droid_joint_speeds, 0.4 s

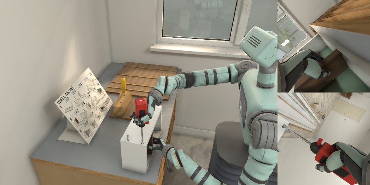R joints 86 11 -48 80 68 -49 -50, 544 226 334, 83 42 -36, -47 88 -5, 11, tips 13 22 105, 17 51 100, 4 41 90. L joints 9 15 -17 111 55 -34 -105, 515 95 78, 99 -3 -17, 3 100 0, 11, tips 12 -28 104, 20 -51 105, 6 -51 105. Torso joints 241. Base. Camera 331 929 912, 22 -82 -52, -97 -25 -2

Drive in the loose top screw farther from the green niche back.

[-0.01, 0.00, 0.00, -0.01, -0.01, 0.01, -0.01, 1.00, 0.000, 0.000, 0.000, 0.000, 0.000, 0.000, 0.000, 0.000, 0.000, 0.00, 0.00, 0.00, 0.00, 0.00, 0.00, 0.00, 1.00, 0.000, 0.000, 0.000, 0.000, 0.000, 0.000, 0.000, 0.000, 0.000, 0.000, 0.000, 0.000, 0.000]
